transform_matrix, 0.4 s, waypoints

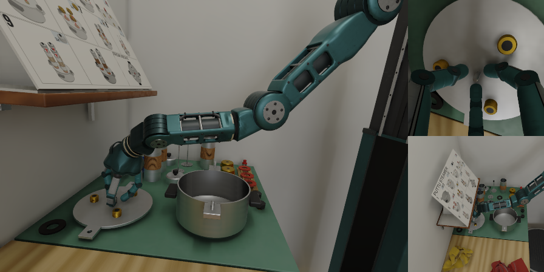R 670 58 32, 27 -6 -96, -87 42 -27, 26, tips 0 -21 152, 18 11 152, -18 11 152. Base. Camera 430 569 341, 2 -97 -22, -100 -4 7
matrix: -0.422 -0.866 0.268 0.670 -0.905 0.422 -0.061 0.058 -0.060 -0.268 -0.961 0.032; gripper: 0.026; thumb: 0.000 -0.021 0.152; index: 0.018 0.011 0.152; middle: -0.018 0.011 0.152
base: 0.000 0.000 0.000

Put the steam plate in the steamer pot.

matrix: -0.421 -0.866 0.269 0.670 -0.905 0.421 -0.062 0.058 -0.060 -0.269 -0.961 0.033; gripper: 0.015; thumb: 0.000 -0.015 0.153; index: 0.013 0.007 0.153; middle: -0.013 0.007 0.153
